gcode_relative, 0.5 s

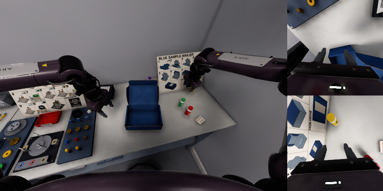R 643 -324 135, 29 -13 -95, -87 -45 -21, 57. L 425 201 162, 0 -17 -99, 95 -29 5, 60. Base. Head 0 49. Camera 134 1 625, 66 0 -76, 0 -100 0

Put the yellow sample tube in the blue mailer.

T1 G91 G1 X46.3 Y-73.7 Z-15.5 A-16.0 B3.8 C28.8 S57.9
T2 G91 G1 X0.5 Y0.0 Z0.5 A-0.3 B-0.1 C-1.0 S60.4
